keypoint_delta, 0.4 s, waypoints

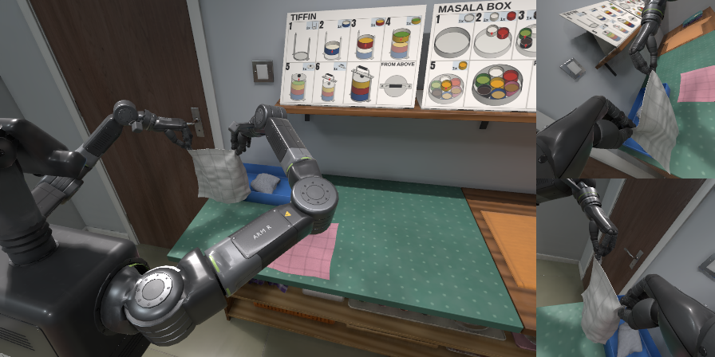R -134 441 846, -28 95 16, -52 -29 80, 0, tips 16 42 124, 23 53 126, 4 44 124, -12 47 122, -28 49 109. L -318 441 900, 27 96 11, -88 29 -38, 0, tips 17 -47 123, 26 -50 126, 4 -44 124, -12 -47 122, -27 -49 109. Base. Camera 1509, -4 55 83, 100 7 0

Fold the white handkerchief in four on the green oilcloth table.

R500500500t502522490i497483493m500497499r500500500l500500500 L500500500t501481491i493515493m501503498r500500500l500500500 B500500500
